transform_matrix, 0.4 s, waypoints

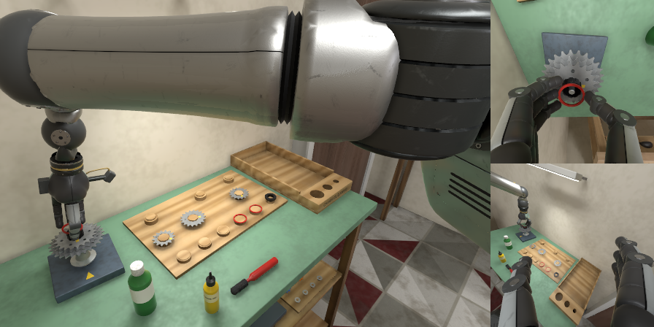R 512 -111 537, 51 81 -28, 85 -43 31, 126, tips 0 -75 145, 23 74 147, 0 74 147, -23 74 147. L 483 668 142, -5 17 -98, -94 -34 -1, 38, tips 0 28 145, 23 -24 146, 0 -28 147, -23 -24 146. Base. Camera -116 427 603, 84 -24 -49, -27 -96 2
right matrix: -0.135 0.847 0.514 0.512 0.398 -0.429 0.811 -0.111 0.907 0.314 -0.279 0.537; gripper: 0.126; thumb: 0.000 -0.075 0.145; index: 0.023 0.074 0.147; middle: 0.000 0.074 0.147; ring: -0.023 0.074 0.147
left matrix: 0.338 -0.940 -0.046 0.483 -0.925 -0.341 0.167 0.668 -0.173 -0.013 -0.985 0.142; gripper: 0.038; thumb: 0.000 0.028 0.145; index: 0.023 -0.024 0.146; middle: 0.000 -0.028 0.147; ring: -0.023 -0.024 0.146
base: 0.000 0.000 0.000

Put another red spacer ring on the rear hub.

right matrix: -0.136 0.847 0.514 0.512 0.396 -0.429 0.812 -0.111 0.908 0.314 -0.277 0.537
left matrix: 0.338 -0.940 -0.047 0.484 -0.925 -0.341 0.167 0.666 -0.173 -0.013 -0.985 0.135; gripper: 0.023; thumb: 0.000 0.024 0.144; index: 0.023 -0.025 0.146; middle: 0.000 -0.023 0.146
